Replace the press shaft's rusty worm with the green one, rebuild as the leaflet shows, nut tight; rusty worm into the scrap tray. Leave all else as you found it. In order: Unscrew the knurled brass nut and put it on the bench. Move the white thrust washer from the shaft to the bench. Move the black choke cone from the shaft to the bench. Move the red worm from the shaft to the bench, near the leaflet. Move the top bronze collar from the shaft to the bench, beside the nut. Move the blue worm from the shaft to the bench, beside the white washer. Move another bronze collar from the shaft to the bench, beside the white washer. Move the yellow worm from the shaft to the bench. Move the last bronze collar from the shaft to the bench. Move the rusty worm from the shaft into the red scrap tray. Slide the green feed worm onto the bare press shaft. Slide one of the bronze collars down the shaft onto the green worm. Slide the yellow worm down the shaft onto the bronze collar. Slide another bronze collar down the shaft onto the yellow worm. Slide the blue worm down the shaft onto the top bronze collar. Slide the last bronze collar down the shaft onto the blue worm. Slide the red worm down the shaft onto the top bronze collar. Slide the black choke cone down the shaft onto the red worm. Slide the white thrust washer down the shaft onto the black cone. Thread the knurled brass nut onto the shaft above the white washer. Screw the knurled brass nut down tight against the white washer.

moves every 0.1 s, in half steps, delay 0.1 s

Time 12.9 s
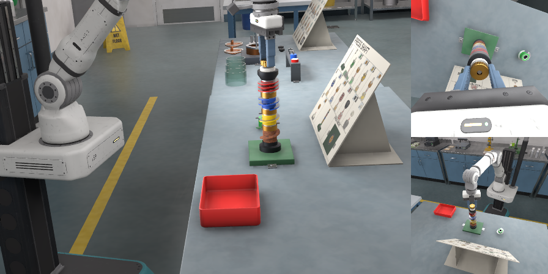C519 R535584634500600501461499592037e445526659

R500500502498374500500
R500500502498374498500
R500500502498374498500
R500500502500374500500
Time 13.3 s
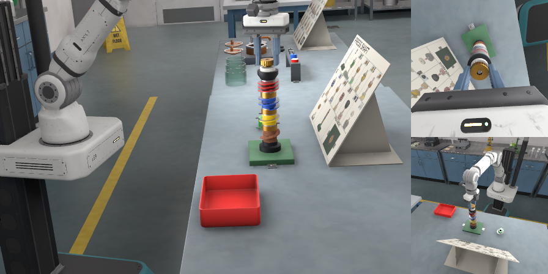C519 R535584634500600500404500527037e446526659

R500500502500374500500
R500500502500374500500
R500500502500374500500
R498500502500404500500
